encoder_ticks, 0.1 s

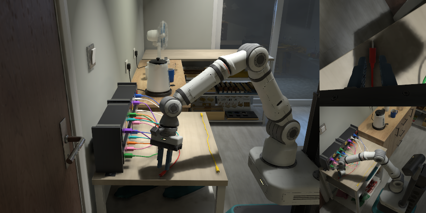R joints -20 27 93 12 50 -47, 609 241 36, 13 22 -97, 87 -50 0, 21. Torso joints 275. Base. Camera 637 1154 624, -2 -93 -36, -100 2 -1
1817,2356,3104,2187,2611,1513,21,275,0,0,2048

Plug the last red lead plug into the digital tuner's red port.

1816,2357,3104,2185,2608,1524,21,275,0,0,2048
